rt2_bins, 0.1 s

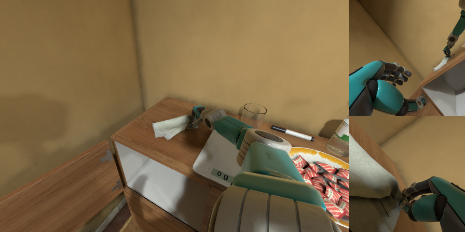R 295 -593 818, 38 -37 -85, 63 -57 53, 0, tips 8 32 79, 14 38 82, 2 40 82, -8 34 81, -18 36 72. L 290 -10 860, 8 -82 -56, -26 52 -81, 34, tips 10 -9 82, 14 -53 83, 2 -53 83, -8 -54 80, -18 -55 72. Head -60 33. Camera 98 -79 1179, 42 -73 -55, -87 -50 0

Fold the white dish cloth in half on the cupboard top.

0 128 128 129 130 129 128 255 128 128 128 128 128 128 128 128 128 128 128 128 128 128 128 128 128 128 128 128 128 116 128 128 128 128 128 128 128 128 128 128 128 128 128 128 128 128 128
